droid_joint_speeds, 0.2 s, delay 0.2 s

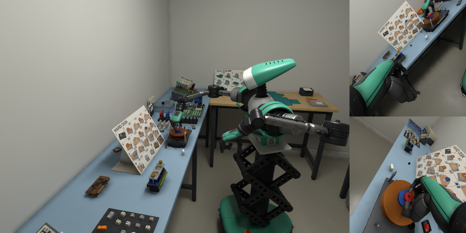R joints 97 50 -89 93 104 -54 -23, 557 -122 92, 0 2 -100, 48 88 1, 12, tips 16 28 106, 18 65 107, 6 45 63, -10 43 56, -22 42 50. L joints 80 121 -55 125 123 -67 -23, 331 399 221, -1 0 -100, -86 50 1, 38, tips 15 -10 125, 15 -83 126, 6 -43 74, -10 -40 66, -22 -39 59. Torso joints 234. Base. Camera 592 1296 762, -1 -93 -37, -100 2 -2

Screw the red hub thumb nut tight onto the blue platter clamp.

[0.14, -0.07, -0.15, 0.50, -1.48, -0.55, 2.70, 1.00, 0.000, 0.000, 0.000, 0.000, 0.000, 0.000, 0.000, 0.000, 0.000, 0.000, 0.000, 0.000, 0.000, 0.000, 0.000, 0.00, 0.01, 0.00, 0.00, 0.00, 0.00, 0.00, 0.60, 0.000, 0.000, 0.000, 0.000, 0.000, 0.000, 0.000, 0.000, 0.000, 0.000, 0.000, 0.000, 0.000, 0.000, 0.000, 0.000, 0.000, 0.000, 0.00]
